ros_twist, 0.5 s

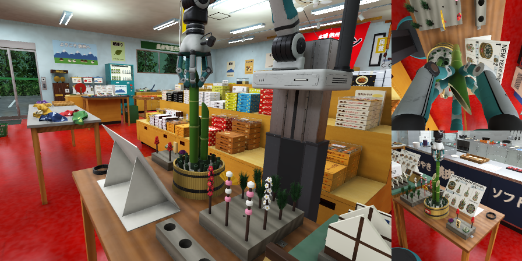R 575 -15 1189, 0 0 -100, 47 -88 0, 25, tips 0 -19 146, 19 -6 146, 12 17 146, -13 17 147, -19 -6 146. Base. Camera 1012 577 1190, -59 -78 -22, -80 60 2

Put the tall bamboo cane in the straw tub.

twist: {linear: {x: -0.138, y: -0.167, z: 0.012}, angular: {x: 0.00, y: -0.01, z: 0.04}}
gripper: {position: 0.011}
thumb: {thumb_x: 0.000, thumb_y: 0.000, thumb_z: 0.000}
index: {index_x: 0.000, index_y: 0.000, index_z: 0.000}
middle: {middle_x: 0.000, middle_y: 0.000, middle_z: 0.000}
ring: {ring_x: 0.000, ring_y: 0.000, ring_z: 0.000}
little: {little_x: 0.000, little_y: 0.000, little_z: 0.000}
cmd_vel: {linear: {x: 0.000, y: 0.000}, angular: {z: 0.000}}
